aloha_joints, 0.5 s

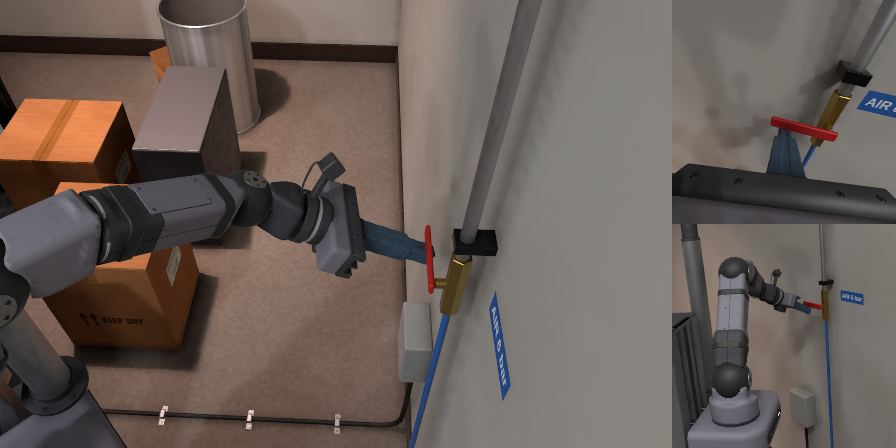R joints -93 25 91 104 -35 95, 184 635 957, 53 69 -49, 80 -60 1, 0. Torso joints 625. Camera 481 200 1604, -49 44 -75, 67 74 0
[-1.618, 0.441, 1.592, 1.810, -0.617, 1.654, 0.00, 0.625]

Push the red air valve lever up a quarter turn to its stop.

[-1.733, 0.323, 1.797, 1.711, -0.701, 1.833, 0.31, 0.626]
